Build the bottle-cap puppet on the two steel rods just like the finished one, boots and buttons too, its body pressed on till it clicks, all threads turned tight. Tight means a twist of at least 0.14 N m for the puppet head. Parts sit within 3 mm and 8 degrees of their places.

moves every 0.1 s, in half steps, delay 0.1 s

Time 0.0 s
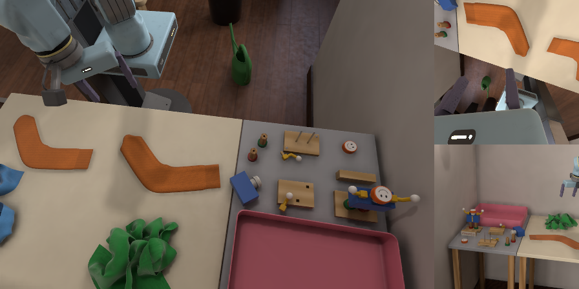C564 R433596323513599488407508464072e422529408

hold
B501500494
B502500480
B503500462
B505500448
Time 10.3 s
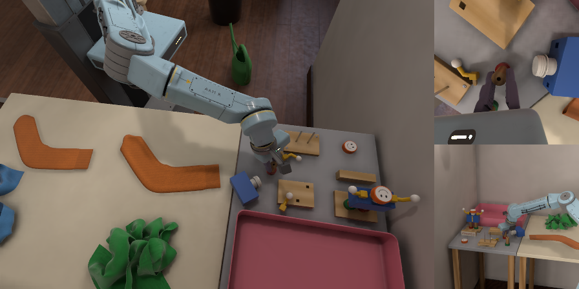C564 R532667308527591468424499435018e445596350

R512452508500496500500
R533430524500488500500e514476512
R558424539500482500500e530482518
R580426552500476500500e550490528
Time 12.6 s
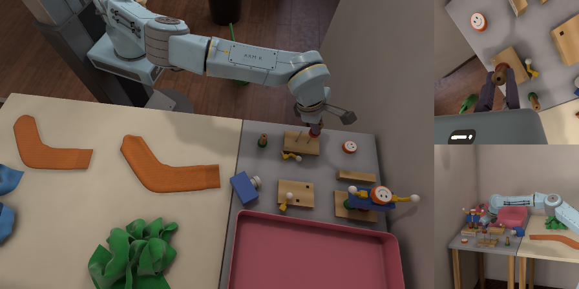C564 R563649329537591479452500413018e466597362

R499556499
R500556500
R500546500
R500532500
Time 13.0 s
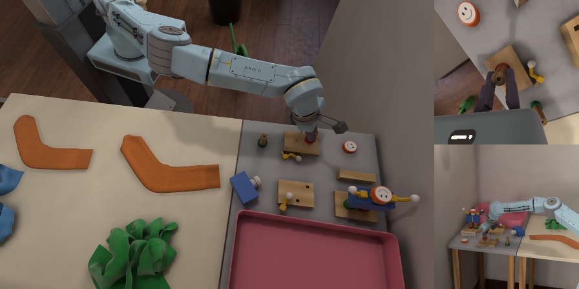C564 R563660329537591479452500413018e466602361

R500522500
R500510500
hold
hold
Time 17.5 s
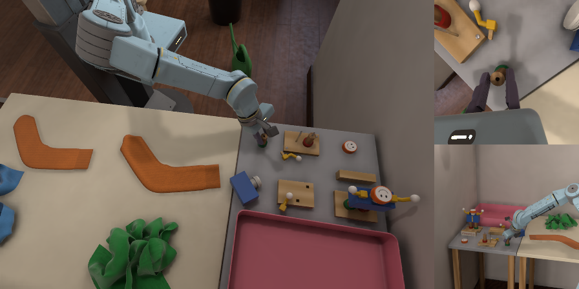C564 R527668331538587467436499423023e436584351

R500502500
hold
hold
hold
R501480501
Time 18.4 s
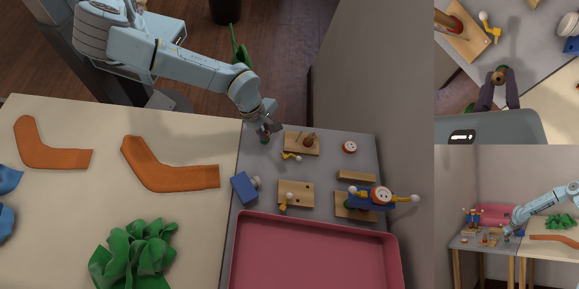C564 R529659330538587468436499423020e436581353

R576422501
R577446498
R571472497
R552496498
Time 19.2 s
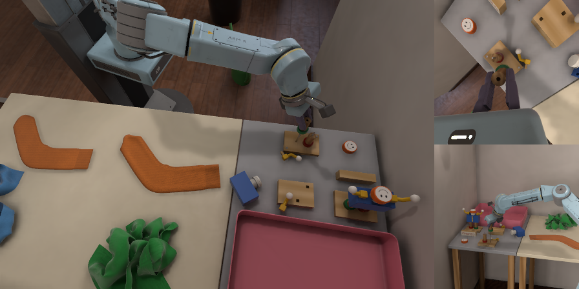C564 R553644330538587467436499423020e455584360

hold
hold
R500500500501500499500
R503500500
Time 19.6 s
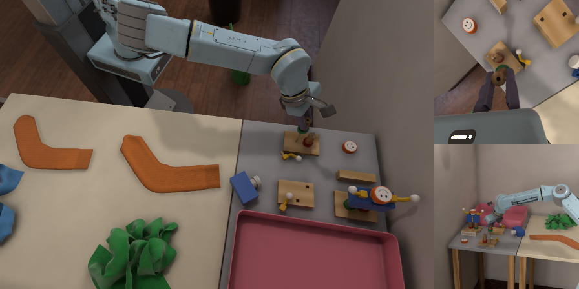C564 R554644330538587468437499422020e455584360

R503504500
R501510501500498500500
R500514500
R500518500e499512493
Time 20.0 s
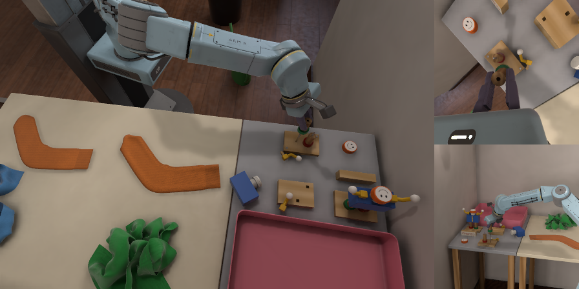C564 R554645330539587469438500422020e455585360

R501522501e499516493
R500530500
R500544500
R499554499
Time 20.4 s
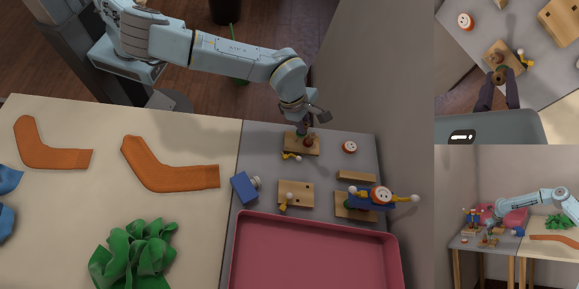C564 R554651330539587469438500422020e456588359

R500552500
R500546500
R500534500
R500522500
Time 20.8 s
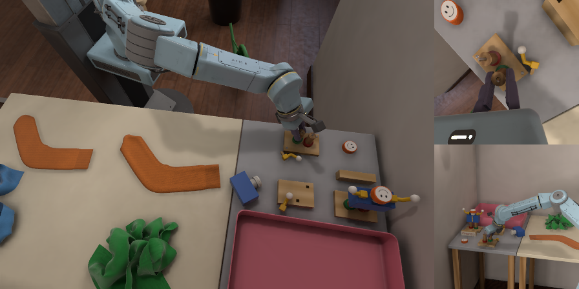C564 R554662330539587469438500422020e457593358

R500512500
hold
hold
hold
R500500500500500500513
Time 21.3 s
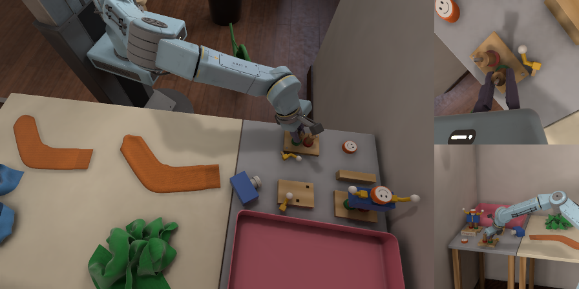C564 R554664330539587469438500422020e457594358

R499500499
hold
hold
R500498500
R491484502
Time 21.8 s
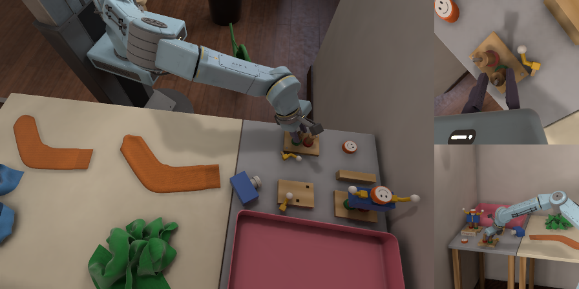C564 R554664330539587469438500422033e457594357

R483468508500502500509e478476496
R475450514501504499500e472460499
R472444517506508497500
R478460509516526496500
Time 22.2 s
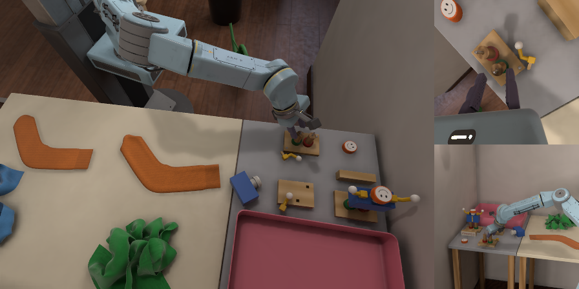C564 R550658332539587468437500423041e453589357

R486486497527546497500
R492500491537564496500
R491498490540576496500
R488502487538582497500e524506511
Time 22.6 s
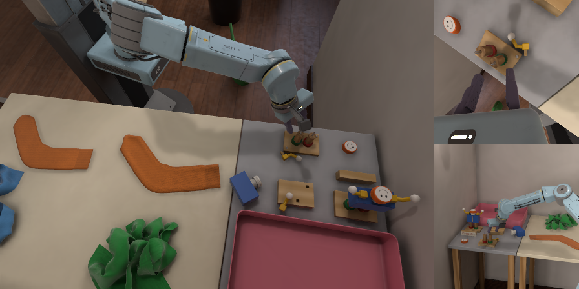C564 R547653332532591473416515448042e453583359

R488508487537584499500e525512510
R488514487534586502500e531514513
R489518488531586504500e533520513
R491524487527588505500e528540501
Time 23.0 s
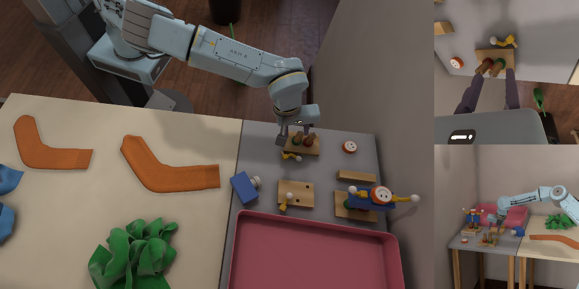C564 R544654329520597483403522513042e459585362

R488526487524588508500e527552497
R489526488519576509500e528544504
R492522491514566509500e531534510
R493516493510548508500
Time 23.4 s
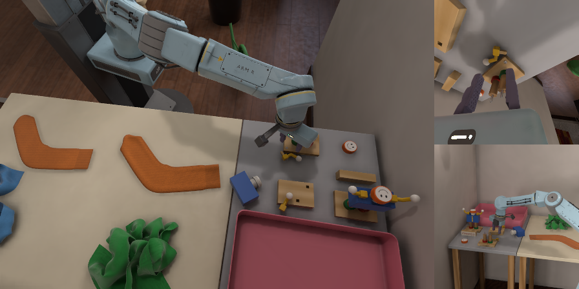C564 R542659326507600493431510571042e465594362

R496512496505532506500
R497506497503516503500
hold
hold
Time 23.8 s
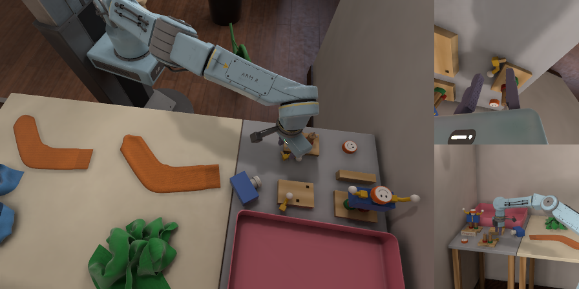C564 R541662325501600497452503588042e469598364

hold
hold
R499514501499502501500
R497530503499504501500
R499540501
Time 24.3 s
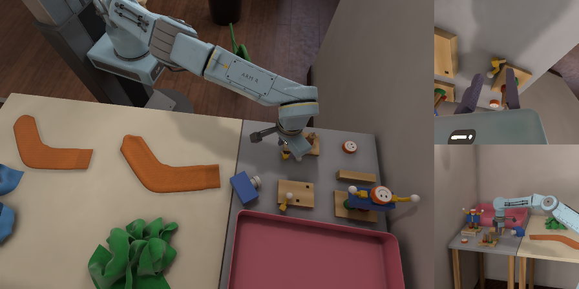C564 R541663325501600496453503588042e469599364

R499540499
R502532496
R502526496
R502518496
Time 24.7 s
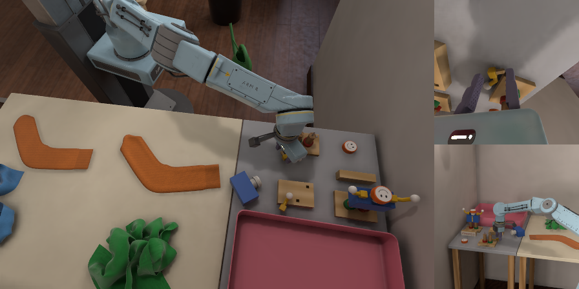C564 R541671325500600496454503588042e469603363

R502512496
R502506496
hold
hold
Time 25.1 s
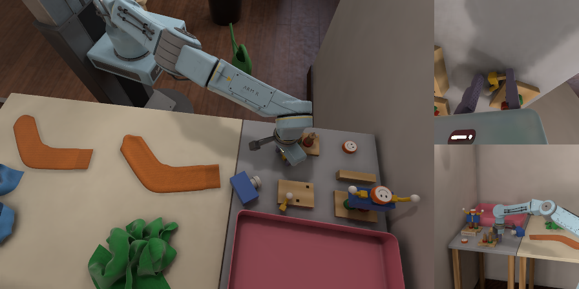C564 R541674324501600496453504588042e470605363

R500500500500500500460
R500500500500500500460
R500500500500500500460
hold
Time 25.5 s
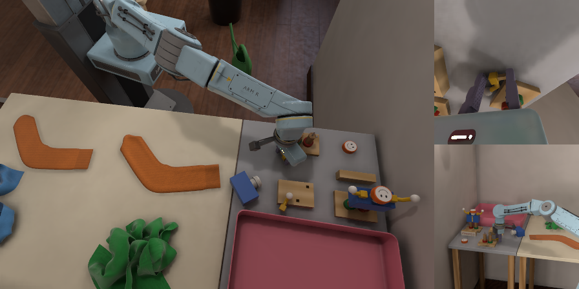C564 R541674324501600496453504588031e470605363

hold
hold
hold
hold
R500476500500496500500
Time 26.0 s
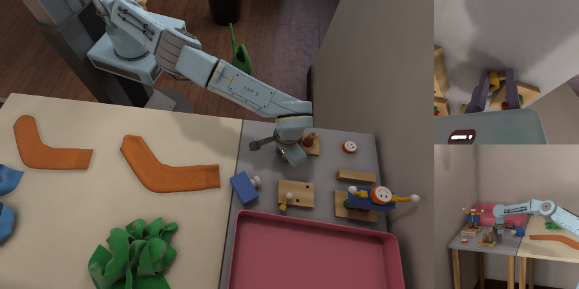C564 R541674324501600496453504588029e470605363

R497454500500486500500e489482494
R492444497501460501500e482486489
R488444492501432501500e478496482
R486440491501416501500e478494485
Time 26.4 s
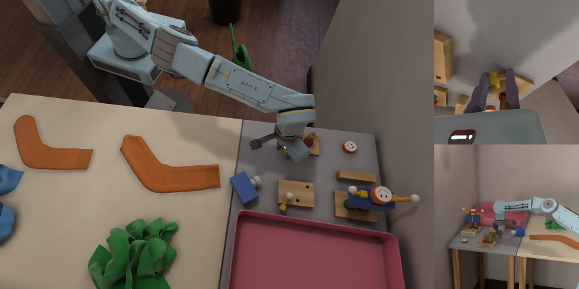C564 R540666324500600497441503581029e468603362

R485440489501410501500
R485446489501406501500
R483458491503406500500
R483478491503406500500
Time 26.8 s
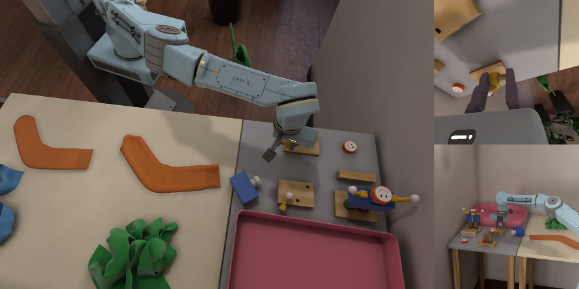C564 R537653322501600498404501527029e464600360

R483496491501406501500
R485518489500406500500
R485536489501408499500e481540479
R482554489501406499500
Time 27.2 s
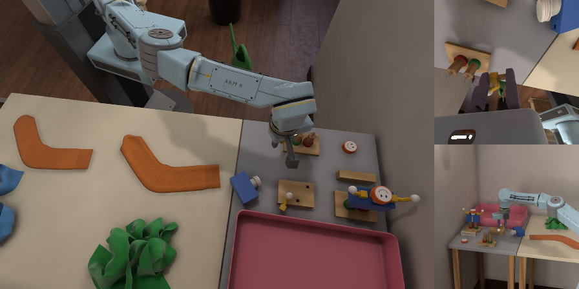C564 R534652320500600500410500457029e461602357

R483564491501408499500
R485560492501418499500
R489554494501428499500
R492538494501446499500
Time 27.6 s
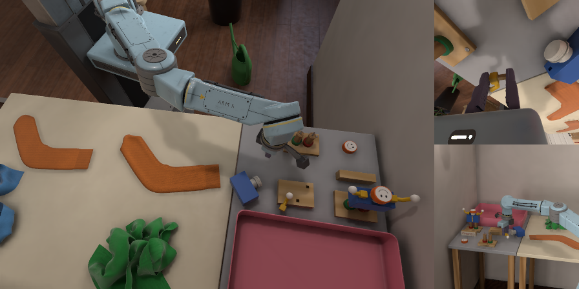C564 R530664318500600502456502410029e457613353

R494524497501466499500
R497512500501484499500
R500504500
R500500500500498500500
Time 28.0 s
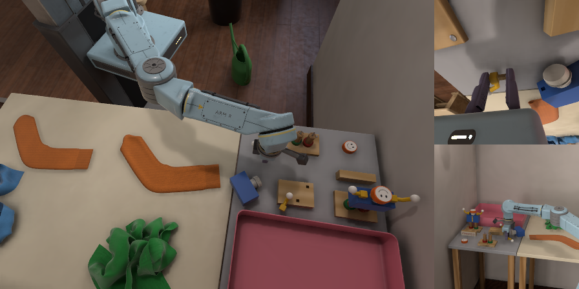C564 R529670317501600503483503401029e455617352

hold
hold
R501504501499500501500
R504510502497498500500
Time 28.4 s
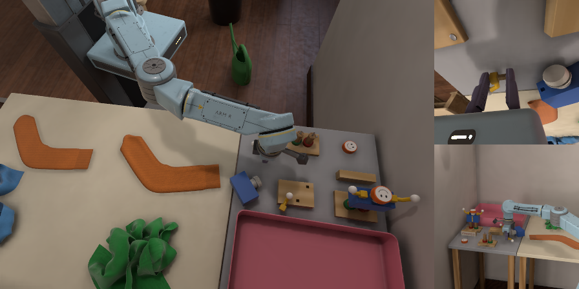C564 R529670317501600503484503401029e455617352

R504514502
R500512500e499514499
R500512500
R500512500
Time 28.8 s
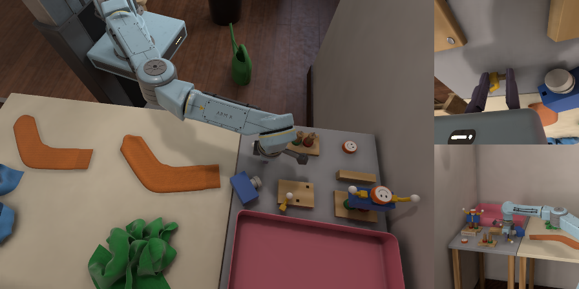C564 R529673317501600502485502401029e456619352

R500506500
hold
hold
R500502500500500500513
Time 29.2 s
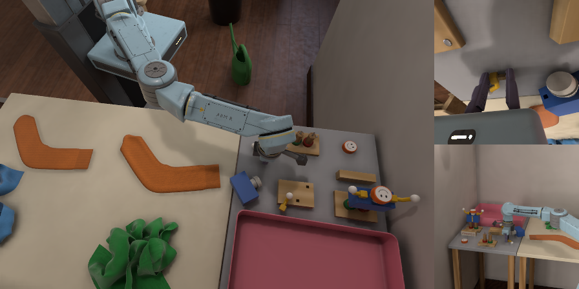C564 R529674317501600502485502401029e456620352

hold
R499502499
hold
R500490497
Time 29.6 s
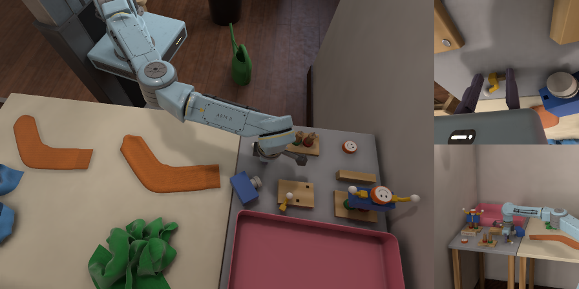C564 R529674317501600502485502401042e455620352

R500472494
R504460483493504498505
R509460465480514496500
R517460438462526488500
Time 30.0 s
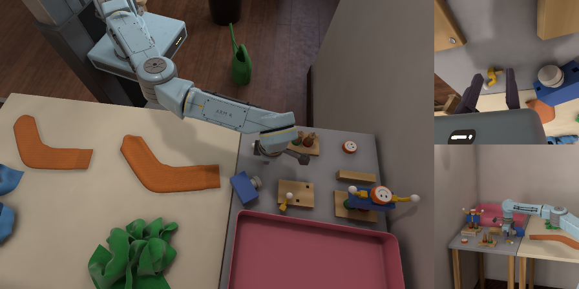C564 R530668314502600498483499402045e456617352

R527460408444536478500
R535450390432538467500e493478495
R546434393430530459500e492482497
R551418405430518453500e492478497
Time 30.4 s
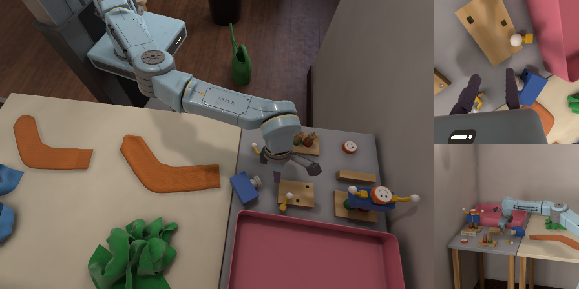C564 R536658295514589456456466417047e456612353

R557406423434504452500e490480498
R562400446441488454500e490478498
R569398472447474457500e490478498
R575402496451462461500e493474501
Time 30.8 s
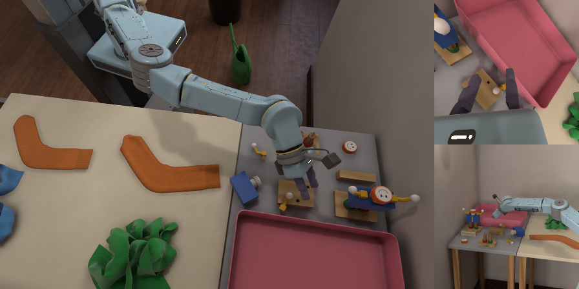C564 R549638280539551424440451437047e455607353

R578420529460448471500e490472501
R577440557468436483500
R562468571478434496500
R542504575487440512500
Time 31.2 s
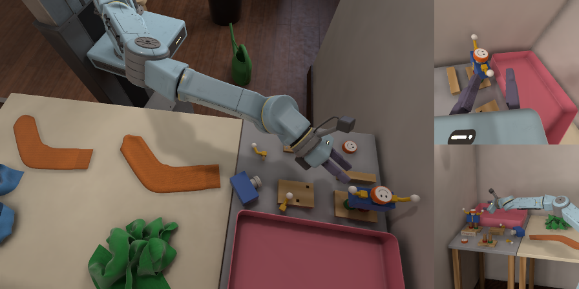C564 R565622288575521438458443429047e453603353

R528526578493444522500
R510538567497454527500
R490544545502468528500e523440534
R476548530504478531500e523454531
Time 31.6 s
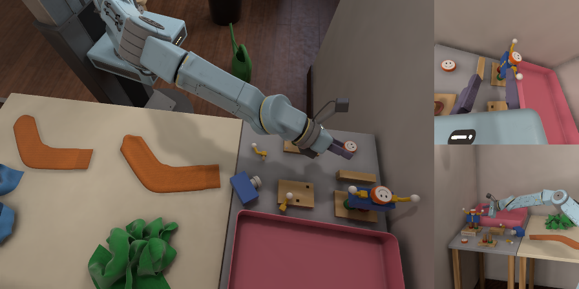C564 R569628302588533467495436423047e454592356

R475548529504480534500e524464529
R469552526504482537500e521474526
R441570516506486551500e526472531
R409584504506494565500e527472532
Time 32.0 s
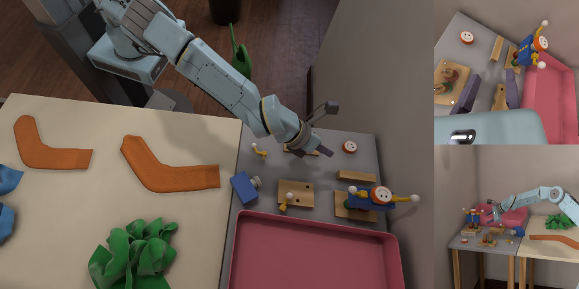C564 R562639308580557480523441423047e459584362

R389574488501506569500e529470538
R382560475497514568500e536480540
R388542470494518562500e536488540
R402526467492520551500
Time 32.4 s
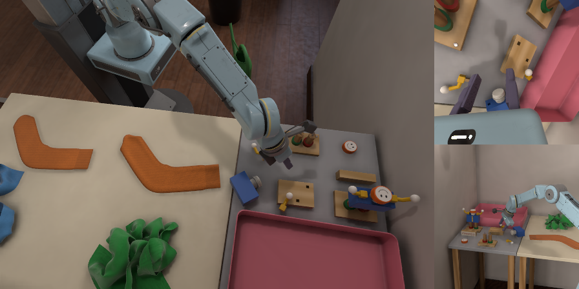C564 R538654304542588477544459420047e465578370

R426514473493518536500
R451510482493512525500
R475508490497506514500
hold
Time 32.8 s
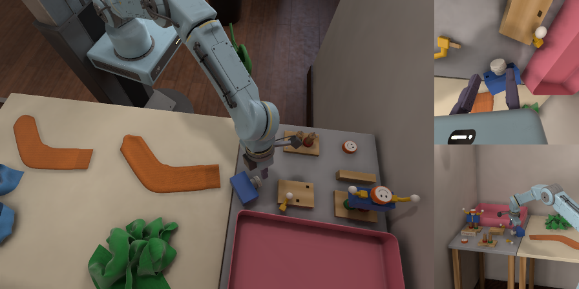C564 R524657299516594469544465417047e470578375

hold
hold
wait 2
R500502497499502499500
R500508494
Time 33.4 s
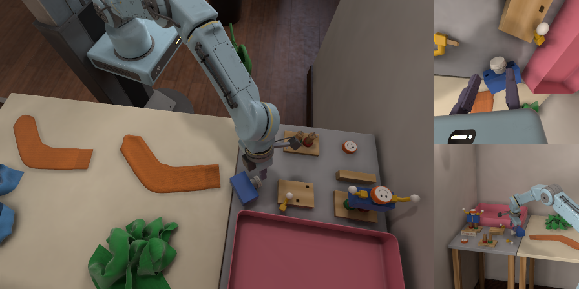C564 R523657299515594469544466417047e471579375

R502520490500502500500
R505534487
R505544487
R505544490
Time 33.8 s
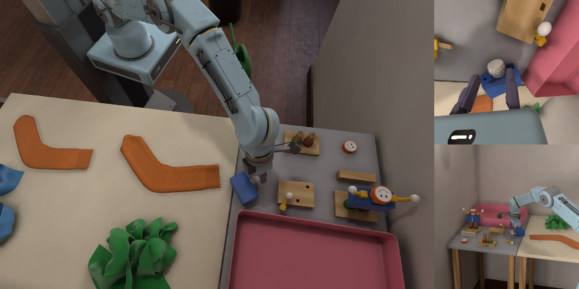C564 R524661297515594469543465417047e472583373

R502532496
R500518500
R499506501
hold
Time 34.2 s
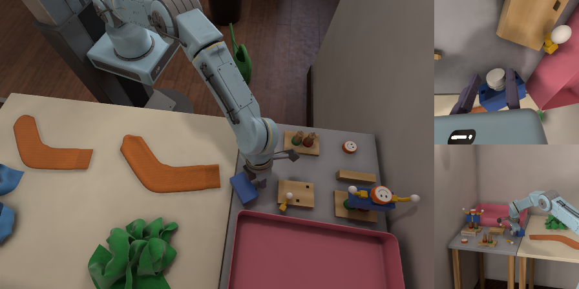C564 R524668296515594469543465417047e473588372

R500500500
R500500500500500500460
R500500500500500500460
R500500500500500500460
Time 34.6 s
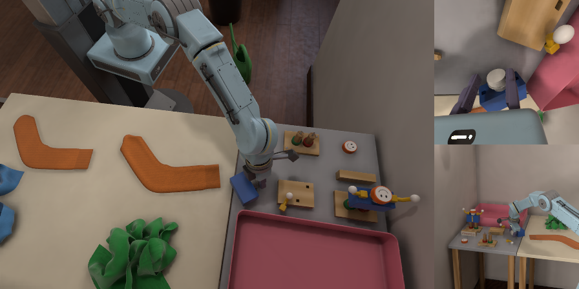C564 R524668296515594469543465417046e473588372

R500500500500500500463
hold
hold
hold
